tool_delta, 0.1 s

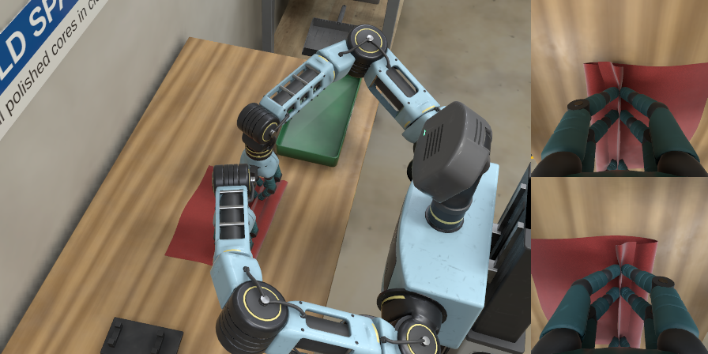R -14 1116 847, 1 100 0, 95 -1 -30, 0, tips 18 -5 132, 19 10 132, -19 8 133, -19 -6 133. L -65 1116 695, 0 100 0, -95 0 31, 0, tips 19 7 133, 19 -8 132, -19 -8 133, -19 7 133. Base. Camera 1156, 0 79 62, 100 0 0

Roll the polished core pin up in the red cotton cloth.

R500489510501500500500t500525484i500465475m500463473r500536473 L500510509499500500500t500473484i500537474m500539472r500462473 B500500500
